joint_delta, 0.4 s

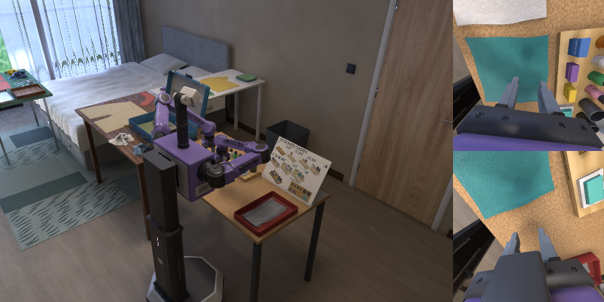R joints 98 14 80 109 -56 -96 51, 360 42 957, 0 -1 -100, 95 -30 0, 40. L joints 140 46 29 122 -51 -68 -37, 423 236 957, 0 0 -100, 95 -31 0, 40. Torso joints 775. Base. Camera -886 -1355 2207, 58 63 -51, 74 -67 1

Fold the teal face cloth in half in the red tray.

R500503500502499501499500 L498497502499501501501500 B500500587
